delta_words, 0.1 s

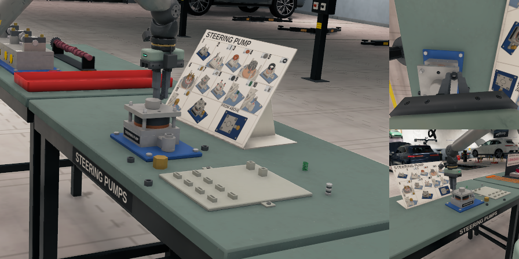R -66 342 1666, 0 100 0, 78 -1 62, 16. Base. Camera 460, 2 25 97, 100 -7 0

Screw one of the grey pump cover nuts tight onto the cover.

R down 5 away 1 close 15 B500500500
